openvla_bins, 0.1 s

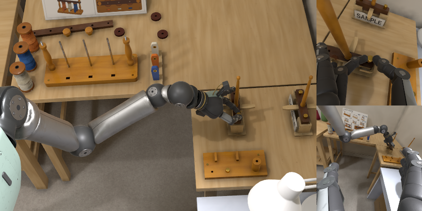R -99 392 1192, 10 -71 70, 93 -19 -33, 126, tips 0 -75 145, 23 74 147, 0 74 147, -23 74 147. L 255 24 1628, 80 25 54, 19 74 -64, 8, tips 0 16 145, 23 -88 141, 0 -10 146, -23 -78 145. Camera 1492, -8 -55 -83

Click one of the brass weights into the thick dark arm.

128 128 128 128 128 128 255 128 128 128 128 128 128 128 128 128 128 128 128 128 128 130 127 127 129 0 128 128 128 128 128 128 128 128 128 128 128 128
